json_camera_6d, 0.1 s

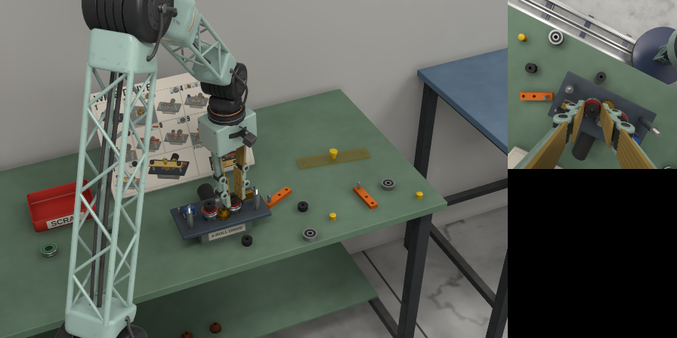R -55 62 1851, 4 79 61, -77 41 -48, 35. Base. Camera 1298, -4 -79 -61
{"arm": {"position": [-0.055, 0.062, 1.851], "rotation": [0.635, 0.454, -0.625, -0.772, 0.412, -0.485], "gripper": 0.035}, "base": [0.000, 0.000, 0.000]}

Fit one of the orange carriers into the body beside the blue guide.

{"arm": {"position": [-0.054, 0.058, 1.848], "rotation": [0.641, 0.451, -0.621, -0.767, 0.415, -0.490], "gripper": 0.035}, "base": [0.000, 0.000, 0.000]}
